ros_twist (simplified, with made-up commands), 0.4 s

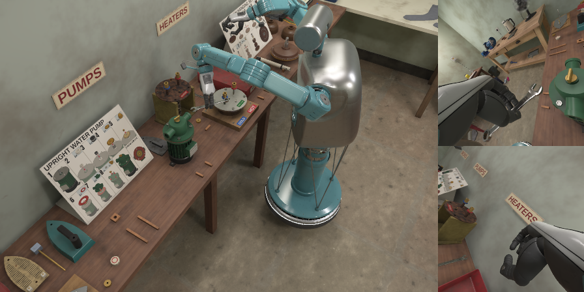R 536 -270 334, 41 8 -91, 89 19 42, 5, tips 18 32 106, 18 62 108, 6 43 74. L 542 240 290, -3 3 -100, 46 -89 -4, 8, tips 16 -35 124, 24 -59 125, 7 -58 125. Base. Camera 282 1415 1347, 12 -66 -74, -98 -18 0

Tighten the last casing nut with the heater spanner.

right_twist: {linear: {x: 0.000, y: 0.000, z: 0.000}, angular: {x: 0.00, y: 0.00, z: 0.00}}
right_gripper: {position: 0.005}
right_thumb: {thumb_x: 0.000, thumb_y: 0.000, thumb_z: 0.000}
right_index: {index_x: 0.000, index_y: 0.000, index_z: 0.000}
right_middle: {middle_x: 0.000, middle_y: 0.000, middle_z: 0.000}
left_twist: {linear: {x: 0.003, y: -0.014, z: -0.106}, angular: {x: 0.00, y: 0.00, z: 0.00}}
left_gripper: {position: 0.000}
left_thumb: {thumb_x: 0.000, thumb_y: 0.000, thumb_z: 0.000}
left_index: {index_x: 0.000, index_y: 0.000, index_z: 0.000}
left_middle: {middle_x: 0.000, middle_y: 0.000, middle_z: 0.000}
cmd_vel: {linear: {x: 0.000, y: 0.000}, angular: {z: 0.000}}
